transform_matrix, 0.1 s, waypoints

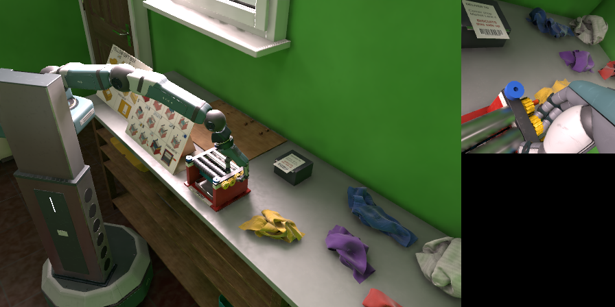R -60 -737 988, 6 20 -98, -21 -96 -21, 30, tips 17 28 124, 20 77 125, 4 70 125. Base. Camera -1138 -914 1890, 79 14 -59, 19 -98 2
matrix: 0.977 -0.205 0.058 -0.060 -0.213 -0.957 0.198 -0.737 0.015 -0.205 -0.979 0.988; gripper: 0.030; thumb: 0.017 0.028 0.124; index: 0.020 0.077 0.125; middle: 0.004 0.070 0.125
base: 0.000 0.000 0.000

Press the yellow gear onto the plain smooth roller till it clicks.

matrix: 0.977 -0.204 0.063 -0.055 -0.212 -0.956 0.203 -0.737 0.018 -0.212 -0.977 0.986; gripper: 0.016; thumb: 0.018 0.065 0.107; index: 0.020 0.048 0.116; middle: 0.005 0.054 0.119
base: 0.000 0.000 -0.001
